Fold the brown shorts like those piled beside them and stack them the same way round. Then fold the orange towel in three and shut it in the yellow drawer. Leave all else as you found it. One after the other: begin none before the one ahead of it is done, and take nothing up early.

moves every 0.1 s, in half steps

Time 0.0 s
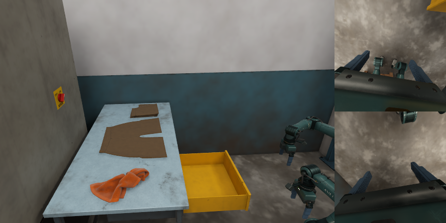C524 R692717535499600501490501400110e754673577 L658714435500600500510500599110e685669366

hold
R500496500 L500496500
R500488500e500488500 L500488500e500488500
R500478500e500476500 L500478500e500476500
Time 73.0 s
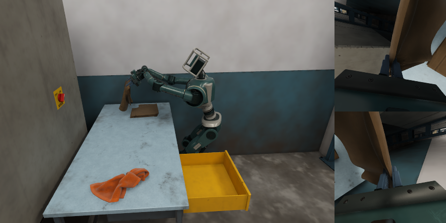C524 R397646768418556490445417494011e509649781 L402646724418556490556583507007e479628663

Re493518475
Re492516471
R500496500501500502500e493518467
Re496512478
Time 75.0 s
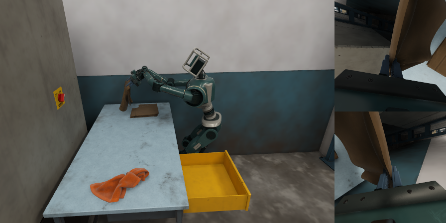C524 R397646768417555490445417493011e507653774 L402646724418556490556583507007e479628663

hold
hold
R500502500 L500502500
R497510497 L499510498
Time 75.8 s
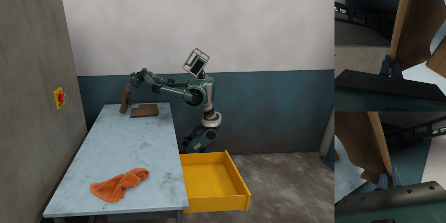C524 R396652767417555490445417493011e508656775 L401652723418556490556583507007e478631661

R510542499499498498500e510530522 L508542500
R519538503499498498500e515532531 L518538504501500498500
R528538503 L528536503
R532536502501500496500 L532534502499500498500
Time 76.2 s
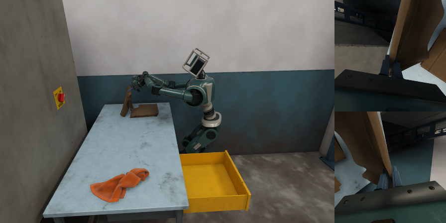C524 R400662767418557489444418493011e511664781 L405662723418557490556582507007e477635659

R530534502 L530534502499500496500
R524526504 L524524504
R518518504 L519516503
R511506501499500498500 L511508501
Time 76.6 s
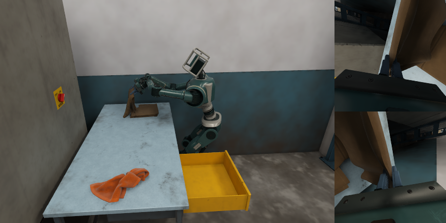C524 R404667768419558490442419493011e515671785 L410667724419558490558581507007e477637658

R504502499
hold
hold
hold
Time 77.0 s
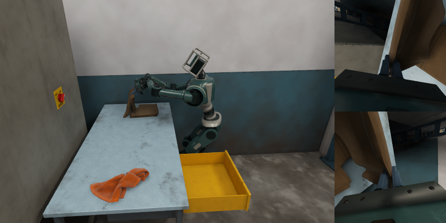C524 R405668768420559490441419493011e515671785 L411668724420558489558581507007e477637658

R500498500
hold
R500498500
hold
R500498500
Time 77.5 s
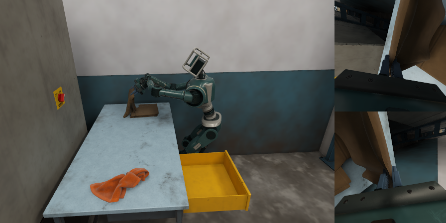C524 R405668768420559490441419493011e515671785 L411668724420558489558581507007e477637658

hold
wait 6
R496500499500498500500 L499500498 B499502498
R493498496 L497500497500498500500 B499505495
R492498494501496502500 L496500495502496499500 B498507492
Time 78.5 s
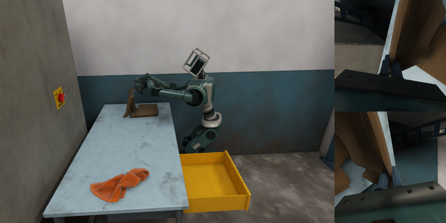C524 R405667768420559490442419493011e515670784 L411668724420559490558581507007e476637658

R488500493 L494500493500496500500 B497509489
R486500494500496500500 L494500493500494500500 B496511487
R485496490500494500500 L493498492500494500500 B495513485
R484498490500494500500 L493498492500494500500 B495514484
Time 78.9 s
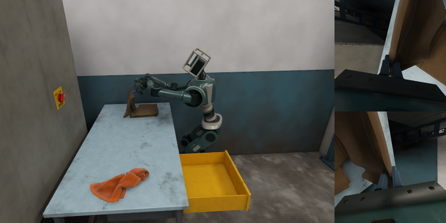C524 R405668768420559490442419493011e517668779 L411668724420559490558581507007e475637658

R482500491500494500500 L493498492500494500500 B495514484
R482498491500494500500 L491500492500494500500 B496514484
R484500491500494500500 L493500492500494500500 B496513485
R485498493501494502500 L494500494501494502500 B496512485
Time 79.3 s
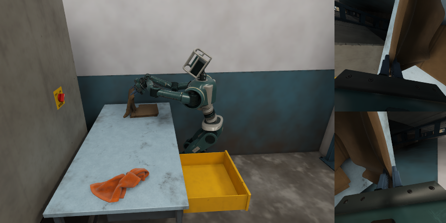C524 R405668768420559490441419493011e519664773 L411668724420559490559581508007e474638657

R486498492501494502500 L493500494501494502500 B496511487
R489498494 L495500493498496501500 B496510489
R491498495500498500500 L495498493 B497508492
R495500498500498500500 L497498497500498500500 B498505494
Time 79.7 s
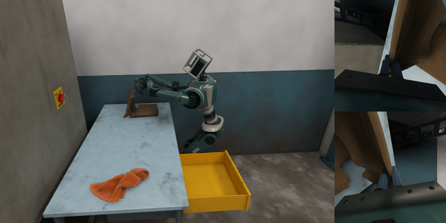C524 R405668768420559490442419493011e520661768 L411668724420559490558581507007e473638657

hold
R498500501
hold
hold
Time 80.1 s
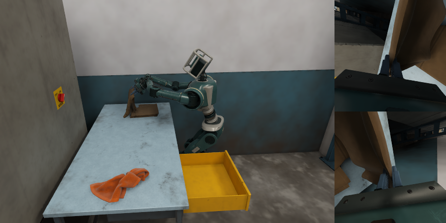C524 R405668768420559490442419493011e520660768 L411668724420559490558581507007e473638657

hold
hold
R509506501 L508506499
R519514499 L519514499
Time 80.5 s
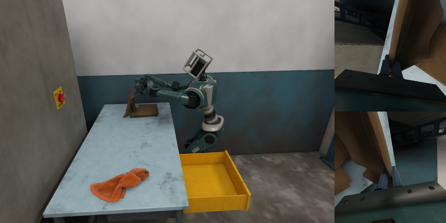C524 R406668768419558490442419493011e521661768 L412669724420559490558581507007e473638657

R532522499 L530520498
R539526501499498498500 L539524499
R542528502 L542524502
R542526502 L543524504501500497500
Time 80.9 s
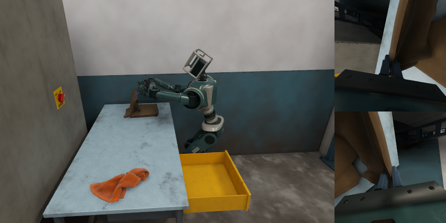C524 R414674769420559490442419493011e526671774 L420674724420559490558581507007e472640655

R544526506501500497500 L544524506
R544524506 L544522506
R544524506 L544524506499500498500
R544524506e532538515 L544524506
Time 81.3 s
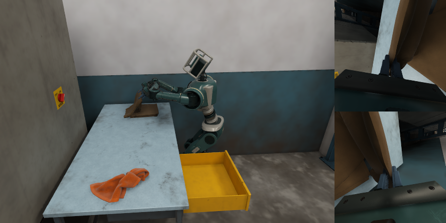C524 R423679770420560490441420492011e534680779 L428679725421560490559580508007e472643656

R541524505 L542524506
R538524503 L539524505
R530520505 L532518504e502504506
R523514503 L522512501e502500504
